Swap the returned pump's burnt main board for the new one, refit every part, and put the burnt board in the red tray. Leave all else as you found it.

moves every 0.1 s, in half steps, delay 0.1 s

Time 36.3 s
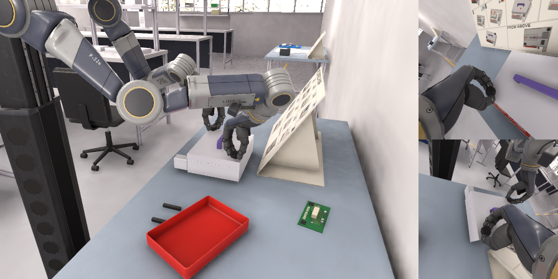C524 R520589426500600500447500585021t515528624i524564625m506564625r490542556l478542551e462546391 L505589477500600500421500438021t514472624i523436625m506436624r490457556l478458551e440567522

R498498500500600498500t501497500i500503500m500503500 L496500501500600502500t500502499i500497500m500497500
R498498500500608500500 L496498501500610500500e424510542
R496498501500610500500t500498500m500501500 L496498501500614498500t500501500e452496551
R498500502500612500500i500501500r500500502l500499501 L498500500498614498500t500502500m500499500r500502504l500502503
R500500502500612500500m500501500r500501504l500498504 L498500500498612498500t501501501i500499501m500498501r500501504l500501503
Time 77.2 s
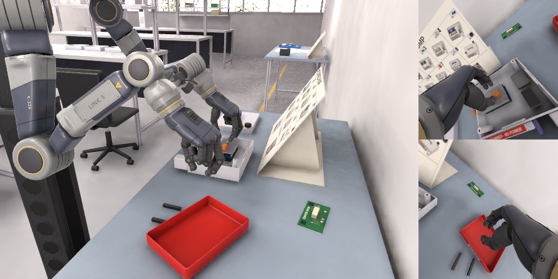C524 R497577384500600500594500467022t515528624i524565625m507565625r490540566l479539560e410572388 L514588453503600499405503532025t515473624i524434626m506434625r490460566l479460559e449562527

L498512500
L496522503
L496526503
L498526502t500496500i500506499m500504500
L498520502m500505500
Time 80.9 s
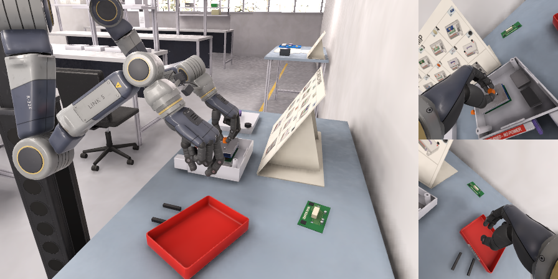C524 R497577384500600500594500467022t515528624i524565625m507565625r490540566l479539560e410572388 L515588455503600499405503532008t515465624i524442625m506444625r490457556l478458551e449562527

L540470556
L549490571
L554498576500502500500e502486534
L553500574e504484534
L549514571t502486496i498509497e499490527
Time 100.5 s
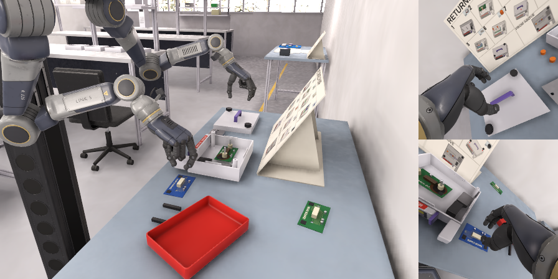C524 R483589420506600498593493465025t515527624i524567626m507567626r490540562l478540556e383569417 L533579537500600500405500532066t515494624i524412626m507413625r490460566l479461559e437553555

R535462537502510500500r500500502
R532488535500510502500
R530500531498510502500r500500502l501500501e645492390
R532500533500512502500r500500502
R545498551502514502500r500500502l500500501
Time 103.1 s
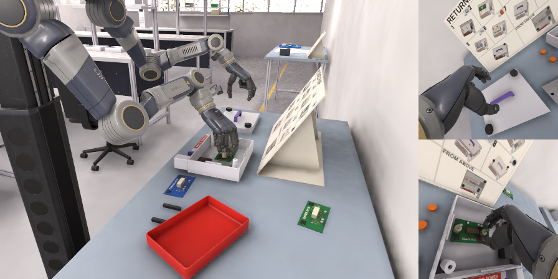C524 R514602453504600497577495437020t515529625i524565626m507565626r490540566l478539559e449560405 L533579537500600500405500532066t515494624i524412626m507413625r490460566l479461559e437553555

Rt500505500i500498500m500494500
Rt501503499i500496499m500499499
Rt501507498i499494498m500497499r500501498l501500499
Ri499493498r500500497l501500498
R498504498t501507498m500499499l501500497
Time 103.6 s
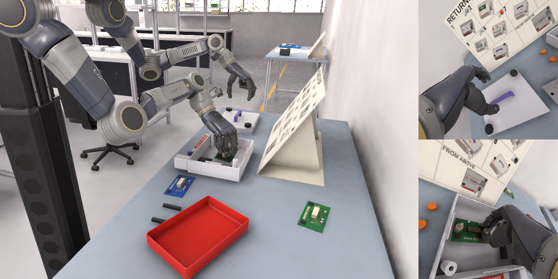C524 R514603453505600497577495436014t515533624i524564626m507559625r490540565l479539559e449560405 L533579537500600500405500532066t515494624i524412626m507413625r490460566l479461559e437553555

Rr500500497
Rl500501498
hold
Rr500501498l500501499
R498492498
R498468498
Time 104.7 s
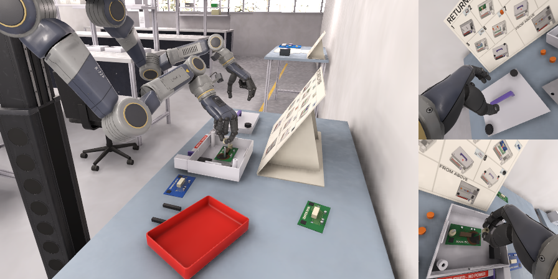C524 R514587450504600497577495437007t515536623i524559625m506558624r490542559l478541553e451558404 L533579537500600500405500532066t515494624i524412626m507413625r490460566l479461559e437553555

R492478416t501509497r499501498l500501498e474514446
R489494402r499501498e462520442
R489500400e450524446
R489504402e444524455
R490514406e439524464
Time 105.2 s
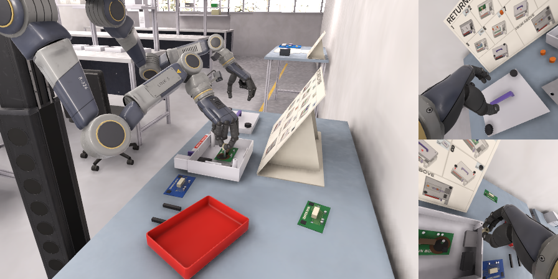C524 R512585425504600497577495437007t515536623i524559625m506557624r489543557l478542551e440564389 L533579536500600500405500532066t515494624i524412626m507413625r490460566l479461559e437553555

R491532422
R494556452
R496574478
R497580494
R498566498
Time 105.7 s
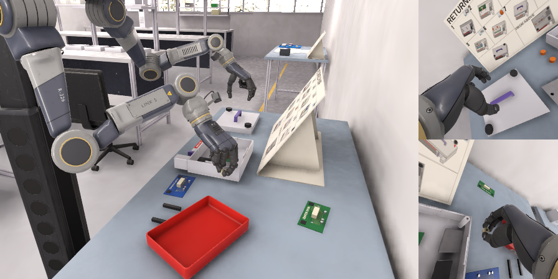C524 R511600414504600497577495437007t515536623i523559625m506557624r489543557l478542551e425570388 L533579536500600500405500532066t515494624i524412626m507413625r490460566l479461559e437553555

R498538500
R498516500
R498506498
R498504498
hold
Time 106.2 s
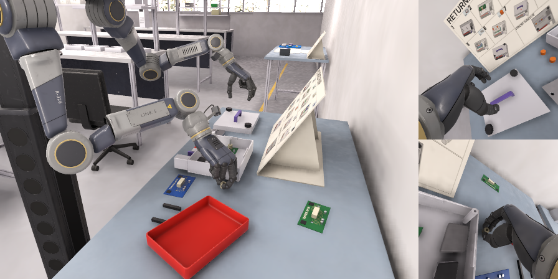C524 R511606414504600497577495437007t515536623i523559625m506557624r489543557l478542551e423570389 L533579537500600500405500532066t515494624i524412626m507413625r490460566l479461559e437553555

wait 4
Rt500505499i499497499m500497499
Rt500501500i500499500m500499500
Rt500499500i500501500m500501500
Rt500498500i500503500m500503500
Rt500497500i500504500m500504500
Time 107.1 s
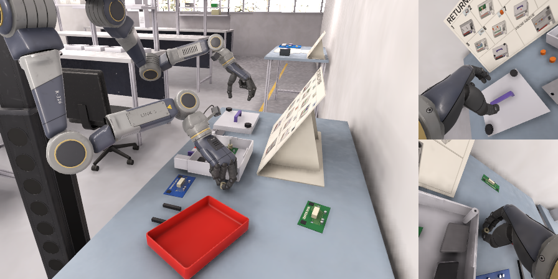C524 R511606414504600497577495437010t515534624i524560625m506558624r489543557l478542551e423570389 L533579537500600500405500532066t515494624i524412626m507413625r490460566l479461559e437553555

Rt500495500i500505500m500506500r500499502l500500501
Rt500495500i500504500m500505500r500500503
Rt500496500i500503500m500504501r500498506l501498505
Rr500500504l501499503
Rr500500503l501497504
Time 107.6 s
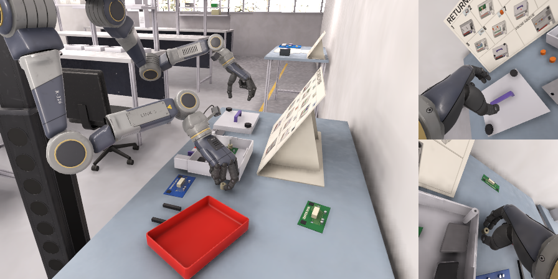C524 R511606414504600497577495437022t515529624i524565625m506565625r490541561l478540554e423570389 L533579537500600500405500532066t515494624i524412626m507413625r490460566l479461559e437553555

R498492498t500499500m500501500r500500502l501498503
R498480498r500500502
R498458498
R498428498r500500502l500501501e534486484
R500412510
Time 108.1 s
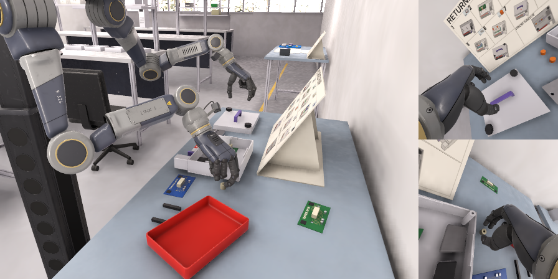C524 R511600414504600497577495437023t515528624i524566625m506566625r490542564l479538558e426569388 L533579537500600500405500532066t515494624i524412626m507413625r490460566l479461559e437553555

R504418534500496500500r500499501l500501501
R509440561500492502500
R512470583500488502500r500499501
R514492595500486500500
R513500599500486500500e557474537
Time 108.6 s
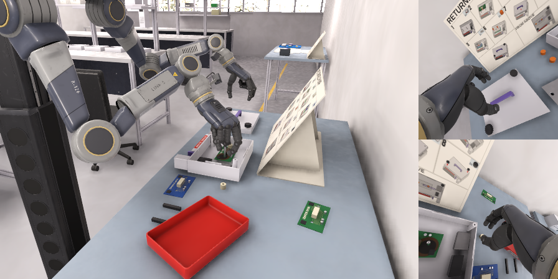C524 R513584429504600497581495442023t515528624i524566625m506566625r490541566l479539559e443563391 L534579536500600500405500532066t515494624i524412626m507413625r490460566l479461559e437553555

R513498597502486500500e554470541
R515498597502486500500e549470546
R515498597502486500500
R513498597500486500500
R513508585500488498500
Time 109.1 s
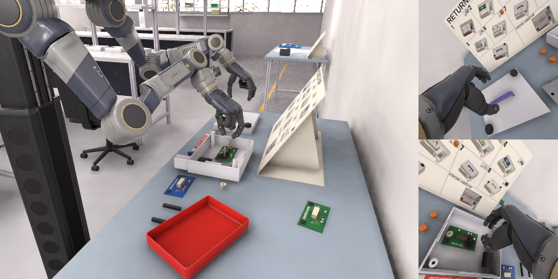C524 R518584456504600498588496453023t515528624i524566625m506566625r490540566l479539559e456555405 L533579537500600500405500532066t515494624i524412626m507413625r490460566l479461559e437553555

R509532565502490498500
R505538542
R501524518502498500500
hold
R498500498
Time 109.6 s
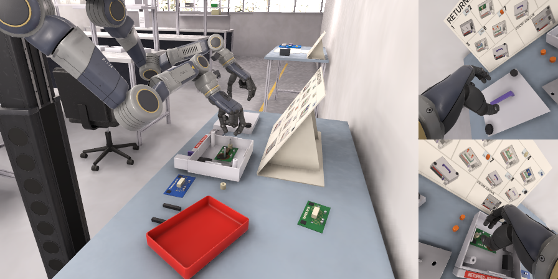C524 R520591470504600498591495458023t515528624i524566625m506566625r490540566l479539559e457553412 L533579537500600500405500532066t515494624i524412626m507413625r490460566l479461559e437553555

hold
hold
hold
hold
R498514498500498500500
R498530498
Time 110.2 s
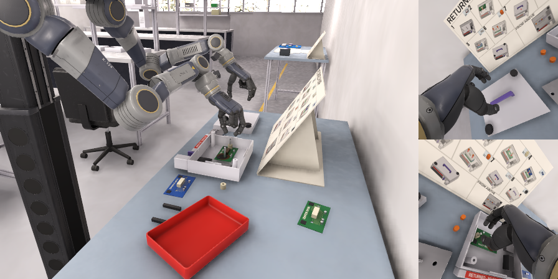C524 R520592470504600498591496459023t515528624i524566625m506566625r490540566l479539559e457553412 L533579537500600500405500532066t515494624i524412626m507413625r490460566l479461559e437553555

R497536496
R498534498
R498532498
R498528498t500503500i500497500m500496500e500500498
R497522496i500496500
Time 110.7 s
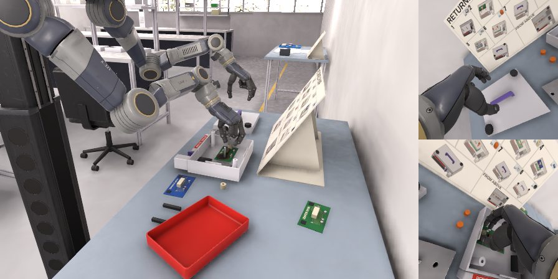C524 R520601470504600498591496459023t515528624i524565625m506566625r490540566l479539559e455555412 L533579537500600500405500532066t515494624i524412626m507413625r490460566l479461559e437553555

R500514498t500503500m500496500
R498506498t500503500i500496500m500495500
Ri500496500
Rt500503500i500496500m500495500
Rt500501500i500496500
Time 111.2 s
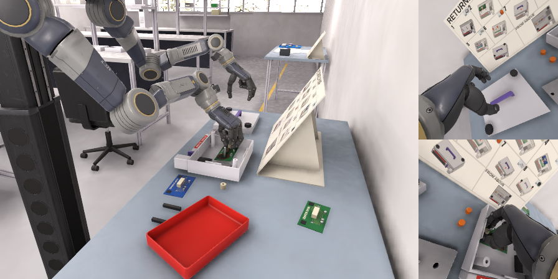C524 R520603470504600498591496459012t515532624i524559625m506559625r490540566l479539559e455555412 L533579537500600500405500532066t515494624i524412626m507413625r490460566l479461559e437553555

Rt501503499i500499499m500499499r500500499
Rt501508498i499498499m500498498r500500497l500500498
Rt501512496i499497498m500496497l501500497
Rt501511497m500496498r500500497
R500494498t501511497i499496499m500496499r500500497l501501497
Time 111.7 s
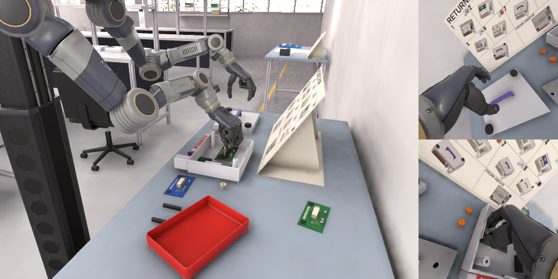C524 R520603470504600498591496459009t515534623i523558624m506557624r490540563l479539557e455555412 L533579537500600500405500532066t515494624i524412626m507413625r490460566l479461559e437553555

R500472498
R500448498t500508498i500497499r500500497l500500498
R499438496t500509497i500496499r500500497l500500498
R497436492t501510497l500500498
R489440471t501511497i499496499m500495498r500501497l500501498
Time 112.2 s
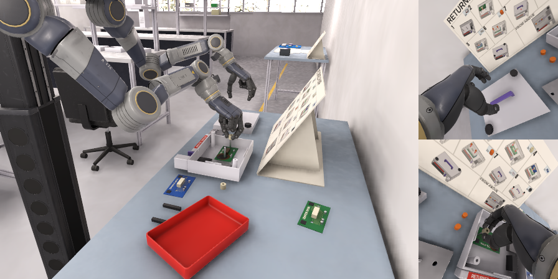C524 R520591469504600498591495459008t514535623i524557625m506557625r490540559l479540553e457553412 L533579537500600500405500532066t515494624i524412626m507413625r490460566l479461559e437553555

R479450447i499494498l500501498
R468470420e475524439
R461490405e457534428
R460498399r500501499l500501499e441538431
R462500397e431538439
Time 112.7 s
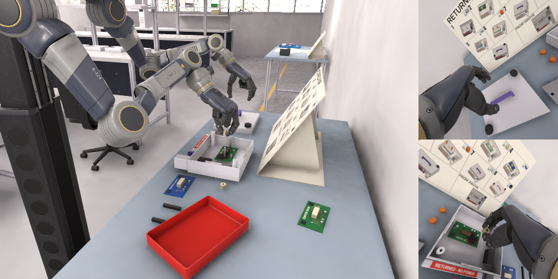C524 R512584448505600499591495459007t514535624i524557625m506557625r490541557l478541551e447560396 L533579536500600500405500532066t515494624i524412626m507413625r490460566l479461559e437553555

R462500399e422536449
R461502401t502510497r500501499e412534460
R461508401e399534477
R464520407e390532499
R475546435
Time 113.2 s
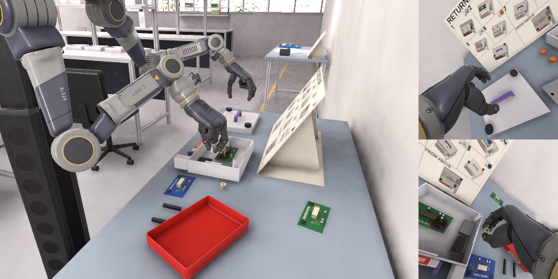C524 R502586422504600499591496459007t514535624i524557625m506557625r490543556l478542551e421570388 L533579536500600500405500532066t515494624i524412626m507413625r490460566l479461559e437553555

R486570466
R494584487
R497582496
R498556498
R497526496
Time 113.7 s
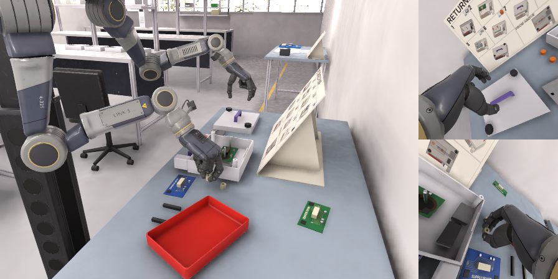C524 R501605418504600498591496459007t514535624i524557625m506557625r490543556l478542551e403573400 L533579537500600500405500532066t515494624i524412626m507413625r490460566l479461559e437553555

R497510496
R498506498
hold
hold
Rt503510497
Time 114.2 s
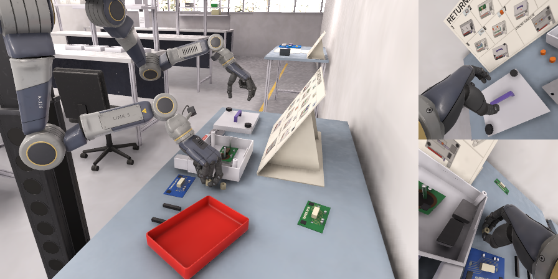C524 R501607418504600498591496459007t514535624i524557625m506557625r490543556l478542551e402573401 L533579537500600500405500532066t515494624i524412626m507413625r490460566l479461559e437553555

hold
Rt503508497i498496498
Rt502506499i499496499m500497499
Rt502506498
Ri499496499
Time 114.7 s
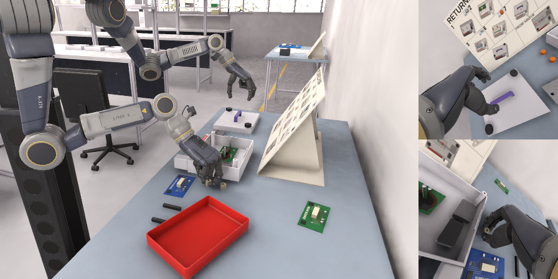C524 R501607418504600498591496459008t516534624i524557625m506557625r490543556l478542551e402573401 L533579537500600500405500532066t515494624i524412626m507413625r490460566l479461559e437553555

Rt501505499i499497499m500498499
Rt500502500i499499500m500499500
Rt500499500i500501500m500501500
Rt500498500i500502500m500502500
Rt500497500i500503500m500504500
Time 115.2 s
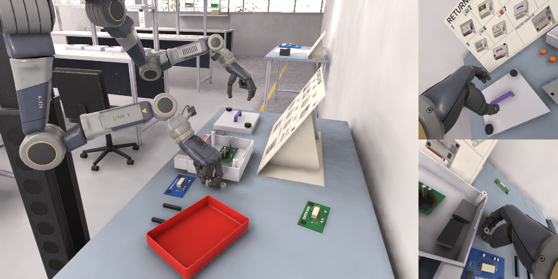C524 R501607418504600498591496459011t516533624i524559625m506558625r490543556l478542551e402573401 L533579537500600500405500532066t515494624i524412626m507413625r490460566l479461559e437553555

Rt500496500i500504500m500505500
Rt500495500i500506500m500507500r500500503l500498504
Rt500497500r500499504l500499503
Rm500504500r500498507l501498506
Rr500499504l501499503
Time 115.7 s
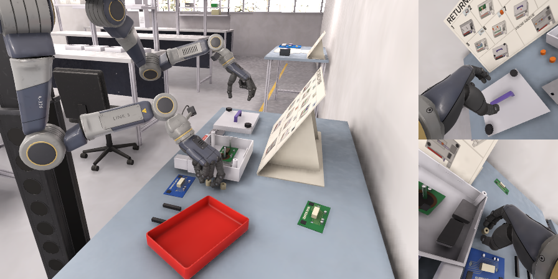C524 R501607418504600498591496459023t515528624i524565625m506565625r490541560l478540554e402573401 L533579537500600500405500532066t515494624i524412626m507413625r490460566l479461559e437553555

R498498498i500501500r500500504l500500502
R498486498r500500502l500500502
R498468498t500501500i500499500r500499504l500500503
R498438498i500499500m500499500r500500502l500500502
R498414502r500500502l501500502
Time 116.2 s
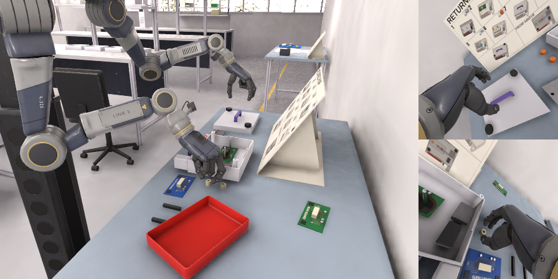C524 R501600418504600498591495459023t516528624i524565625m506566625r490540566l478539559e406573397 L533579537500600500405500532066t515494624i524412626m507413625r490460566l479461559e437553555

R506412521
R516426546500498500500
R526456571500496500500
R531484588500494500500e609464499
R533496596500494500500
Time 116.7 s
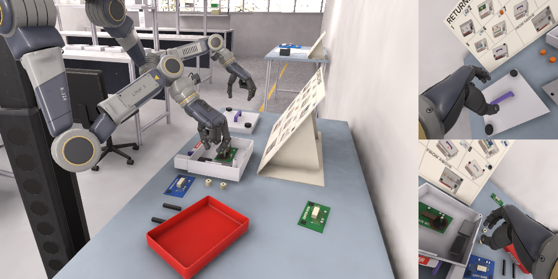C524 R506585432505600498592495461022t516528624i524565625m506565625r490541566l479539560e433566387 L534579536500600500405500532066t515494624i524412626m507413625r490460566l479461559e437553555

R533498596500494500500
R533498596502494500500
R532502592502494498500
R525520573502494498500
R517538550
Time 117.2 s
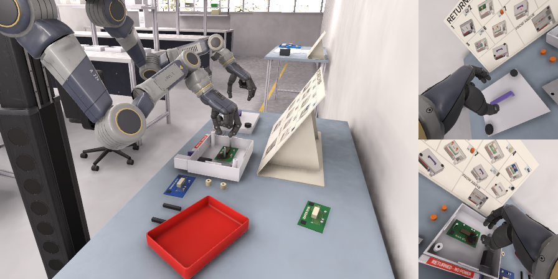C524 R515586457505600498594495466022t516528624i524565625m506565625r490541566l479539560e451558400 L533579537500600500405500532066t515494624i524412626m507413625r490460566l479461559e437553555

R508532525e510494512
R501514508
hold
R498500498500498500500
hold
